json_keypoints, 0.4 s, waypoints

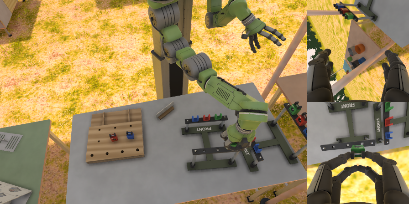R 653 -286 321, -1 0 -100, 60 80 -1, 28, tips 18 -22 146, 18 23 146, -18 5 141, -18 -6 141. L 407 195 413, 73 26 -63, -66 3 -75, 126, tips 18 74 147, 18 -74 147, -18 -74 147, -18 74 147. Base. Camera 784 -699 1139, -51 28 -81, 58 81 -9
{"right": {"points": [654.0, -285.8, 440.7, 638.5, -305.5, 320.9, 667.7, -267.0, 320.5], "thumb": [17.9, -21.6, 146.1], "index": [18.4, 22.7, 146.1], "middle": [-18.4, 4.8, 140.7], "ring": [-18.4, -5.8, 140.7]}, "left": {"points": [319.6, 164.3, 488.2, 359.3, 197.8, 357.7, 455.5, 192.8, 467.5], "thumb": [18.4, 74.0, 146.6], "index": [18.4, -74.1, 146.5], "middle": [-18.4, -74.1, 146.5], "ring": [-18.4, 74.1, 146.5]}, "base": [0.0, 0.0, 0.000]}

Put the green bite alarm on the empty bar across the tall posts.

{"right": {"points": [660.9, -265.8, 433.1, 652.2, -280.0, 313.1, 670.3, -251.8, 313.2], "thumb": [17.8, 1.9, 136.7], "index": [21.4, -12.8, 129.1], "middle": [-18.4, -9.1, 133.5], "ring": [-18.4, 7.8, 132.7]}, "left": {"points": [319.4, 164.6, 488.1, 359.3, 198.0, 357.6, 455.4, 193.0, 467.5]}, "base": [0.1, -0.1, 0.000]}
